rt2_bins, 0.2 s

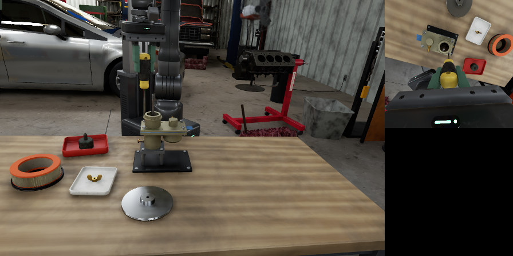R 277 -333 296, 0 0 -100, -37 -93 0, 32. Base. Camera 862 -846 439, -56 73 -39, 77 63 7

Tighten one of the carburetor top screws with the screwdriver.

0 128 129 128 128 128 40 204 128 128 128
